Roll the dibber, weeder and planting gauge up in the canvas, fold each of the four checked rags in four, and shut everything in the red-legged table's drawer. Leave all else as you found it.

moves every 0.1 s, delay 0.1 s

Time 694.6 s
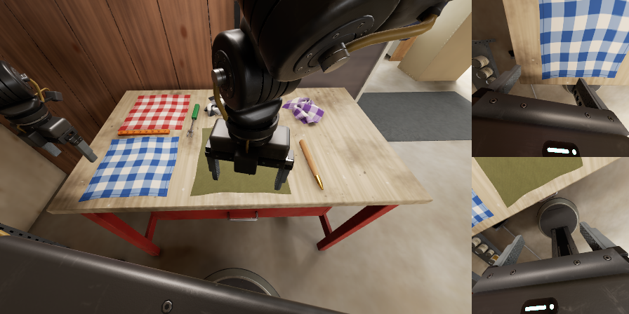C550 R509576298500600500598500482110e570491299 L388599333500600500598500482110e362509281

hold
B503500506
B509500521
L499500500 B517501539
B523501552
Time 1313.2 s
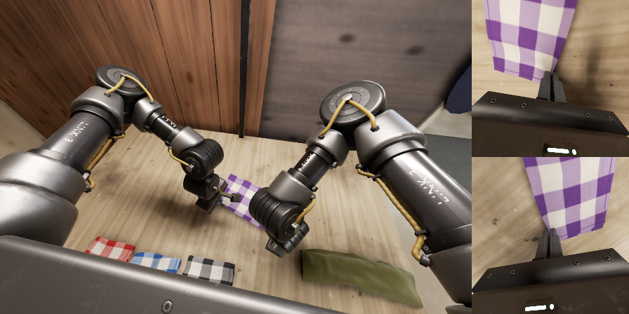C550 R539654295512597520549476584006e561553320 L488654324512597520450523416012e438556344

R499500496494500504500 L499499497494500503500
R498500496493500504515 L498500496493500504515
R498500496493500504500 L497500496493500504500
R497500495493500504505 L497500495493500504505
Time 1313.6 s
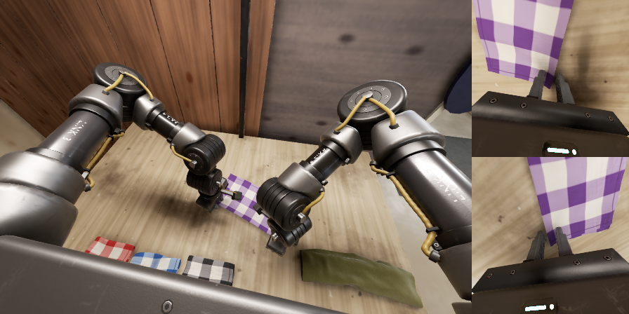C550 R538654293507599511550487585023e570553320 L487654323507599511449513415023e438555344

R496500494494500504500 L497500494494500503500
R496500493495500503500 L496500493495500503500
R495500492496500503500 L495500492496500503500
R495500491497500502503 L494500491497500502503
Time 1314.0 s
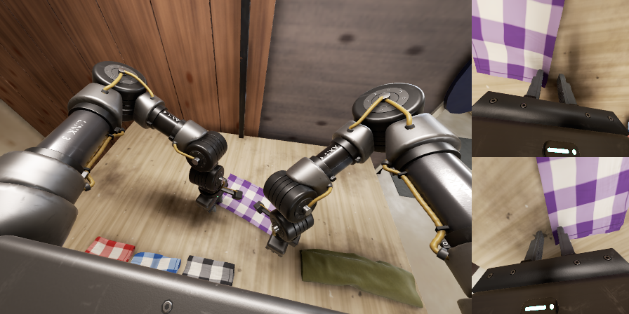C550 R536654290502600504551496586028e576554320 L486654320502600504449504414028e438554344

R495499490498500501500 L494499490498500501500
R494498490498500501500 L494498490498500501500
R494495491498500501500 L495496491498500501500e502494500
R495492493499500501504 L497492492499500501504
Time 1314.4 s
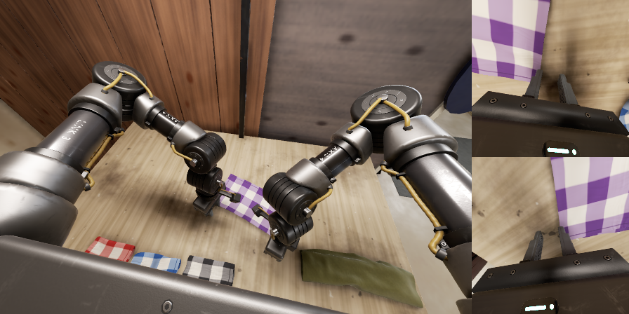C550 R534653286501600501551499586031e575554320 L483653316501600501449501414031e438553344

R496487496e492485501 L498487494
R497483497 L499482495
R497481497 L499481496499500500500
R497481498499500500505 L500481496499500500505
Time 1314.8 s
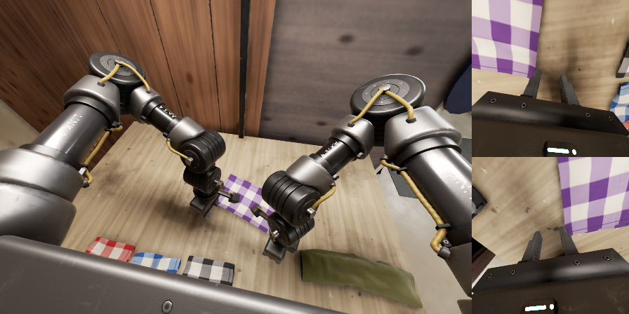C550 R532647285500600501551499586035e571548320 L483648314500600500449500414035e439548344

R497481499 L500481497
R498484499 L500484498
R498489499 L500489498
R499493499 L500492499
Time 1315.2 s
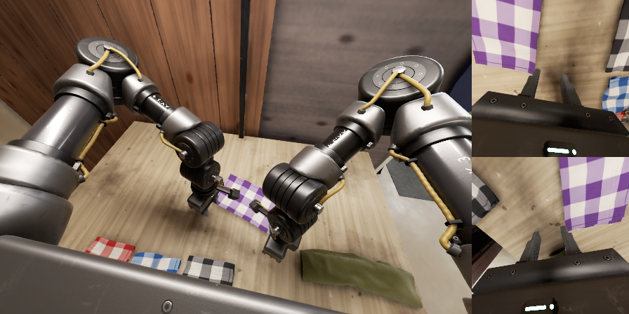C550 R531641285500600500551500586040e571541319 L483641313500600500449500414040e439542343

R499496500
hold
R500500500
hold
hold
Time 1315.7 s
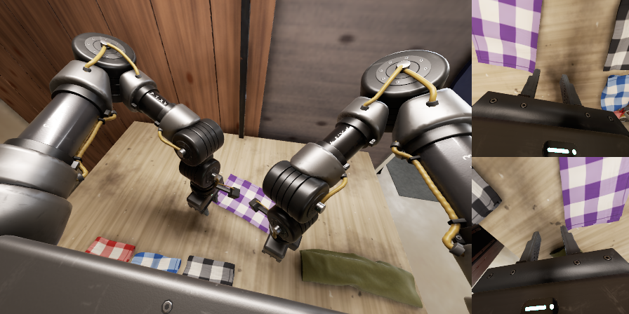C550 R531640284500600500551500586040e571540319 L483640313500600500449500414040e439541343

B496500500
B484500500
B468500499
B456500499
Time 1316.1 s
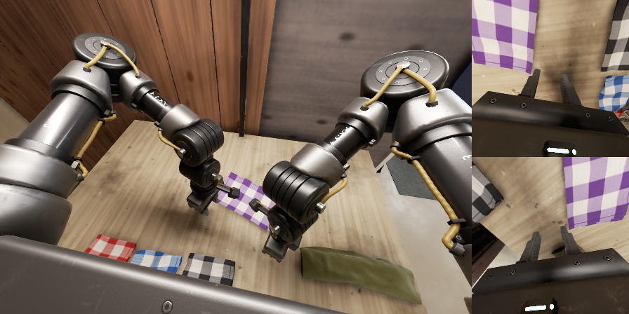C550 R531640283500600499551501586040e570540317 L483640312500600499449499414040e438541341

B450500499
B453500499
B463500499
L501502504 B478500499
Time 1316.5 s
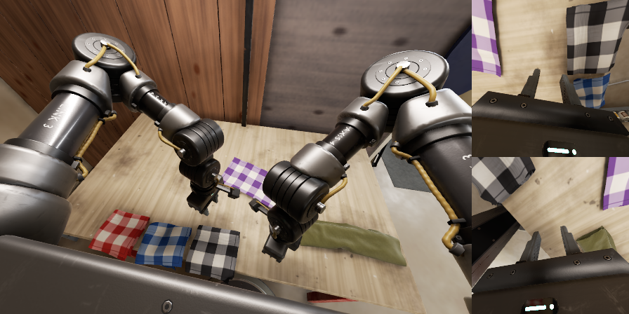C550 R531640285500600500551500586040e571541322 L483640314500600501449501414040e439542345

hold
hold
hold
hold
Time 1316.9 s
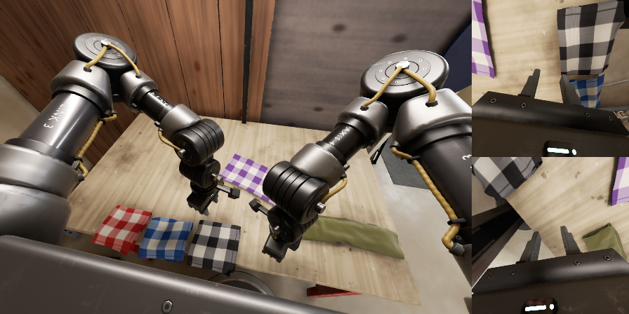C550 R531640284500600500551500586040e570540318 L483640313500600500449500414040e439541342

hold
hold
hold
hold
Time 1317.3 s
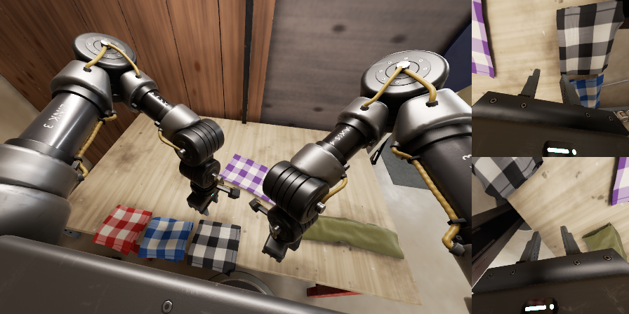C550 R531640284500600500551500586040e571541319 L483640313500600500449500414040e439541343

R501500504500498500500 L501500501500498500500
R502499508500496500503 L502499501500496500503
R503499516500493501500 L504499502500493499500
R505499524500490502506 L506499505500489499500
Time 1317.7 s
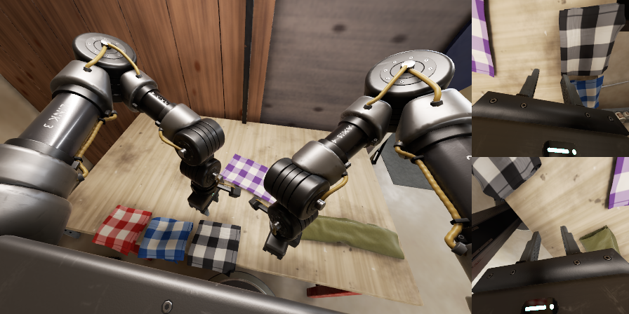C550 R532640288500600500546500589043e575540319 L484640314501600500454500411043e439541343

R506499531500486502500 L508499507500486498503
R507498535500484502503 L509498507500485498506
R508498537500483502500 L509498506501484498500
R508498537500483502503 L509498506501483498503
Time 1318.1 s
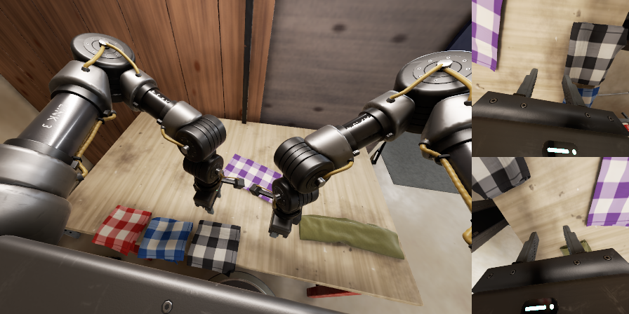C550 R534639302497600499526502597049e587540317 L487639316503600500474501404049e439541343

R507498537500483502500e517495495 L509498507500483498500
R507498537501483502503e514494496 L508498507499483498503
R507498537501483502500e511494496 L508498508499483498500
R507498537501483502503 L509498507500483498503
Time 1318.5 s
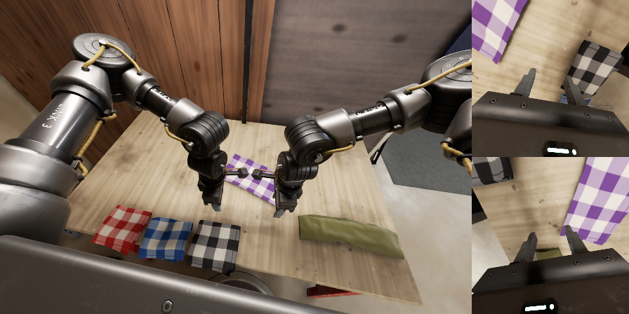C550 R537639317494600498502502600055e594538316 L490639319506600501498501400055e439541343

R507498537501483502500 L510498507500483498500
R506498537501483502504 L511498508500483498504
R504501535501483502500 L512500509500483498500e506499500
R501502533500483502505 L513502511500483498505
